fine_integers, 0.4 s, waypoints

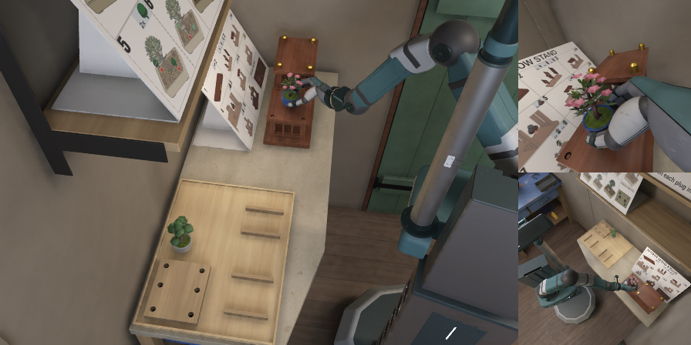R 294 621 1007, -26 81 -53, 95 31 0, 48, tips 15 15 124, 21 77 125, 4 78 125. Base. Camera -783 278 2010, 58 25 -77, 38 -92 0
29405,62121,100694,-13095,-17976,-7239,4763,1545,1490,12431,2102,7746,12538,429,7760,12523,0,0,0

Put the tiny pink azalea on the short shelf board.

29568,61959,100659,-13088,-17968,-7258,3313,1670,2663,12271,2081,7000,12447,438,7402,12468,2,0,-3
